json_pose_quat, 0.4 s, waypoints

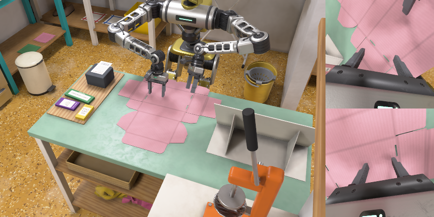R 449 -40 31, 17 1 -99, 2 -100 0, 65. L 394 132 70, 52 -5 -85, -74 -52 -42, 82. Base. Camera 1539 475 1062, -66 -29 -69, -38 92 -2
{"right": {"position": [0.449, -0.040, 0.031], "rotation": [0.002, -0.996, -0.010, -0.086], "gripper": 0.065}, "left": {"position": [0.394, 0.132, 0.070], "rotation": [0.111, -0.836, 0.475, -0.251], "gripper": 0.082}, "base": [0.000, 0.000, 0.000]}

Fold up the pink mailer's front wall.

{"right": {"position": [0.446, -0.034, 0.026], "rotation": [0.001, -0.998, -0.010, -0.070]}, "left": {"position": [0.324, 0.088, 0.057], "rotation": [0.150, -0.721, 0.655, -0.168], "gripper": 0.110}}
